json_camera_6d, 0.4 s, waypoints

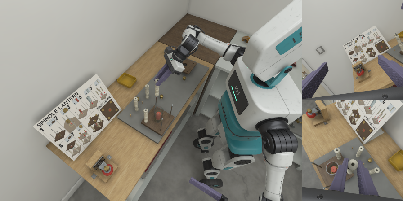R 34 -102 926, -54 60 59, -27 -79 55, 23. L 124 338 618, -83 -42 37, 53 -37 76, 128. Base. Camera 1012, 2 -58 -82
{"right": {"position": [0.034, -0.102, 0.926], "rotation": [-0.796, -0.137, -0.589, -0.274, -0.786, 0.554], "gripper": 0.023}, "left": {"position": [0.124, 0.338, 0.618], "rotation": [0.183, -0.828, -0.530, 0.526, -0.373, 0.764], "gripper": 0.128}, "base": [0.000, 0.000, 0.000]}

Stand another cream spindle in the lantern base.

{"right": {"position": [0.033, -0.088, 0.946], "rotation": [-0.796, -0.138, -0.589, -0.273, -0.787, 0.553], "gripper": 0.008}, "left": {"position": [0.124, 0.338, 0.618], "rotation": [0.183, -0.828, -0.530, 0.526, -0.373, 0.764], "gripper": 0.128}, "base": [0.000, 0.000, 0.000]}
